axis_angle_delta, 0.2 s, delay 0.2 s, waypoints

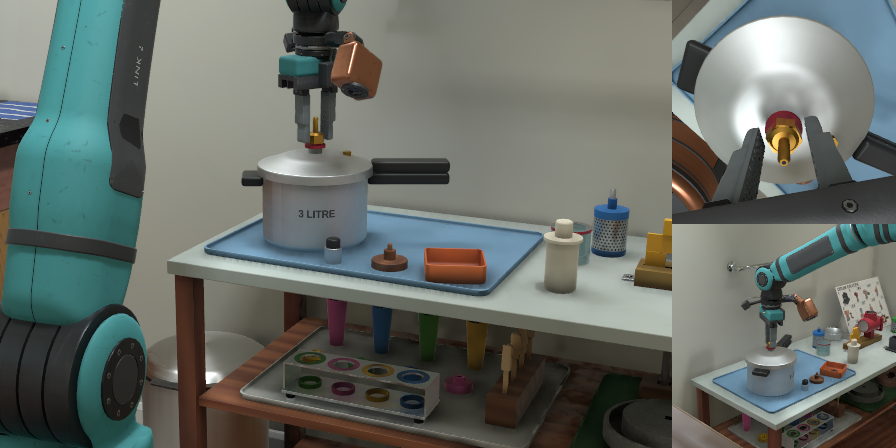R 765 -101 175, 0 0 -100, 79 -61 0, 36. Camera -851 -455 488, 95 19 -27, 20 -98 1

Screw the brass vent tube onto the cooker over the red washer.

position: 0.0 0.0 0.0; rotation: 0.00 0.00 1.00 54.2
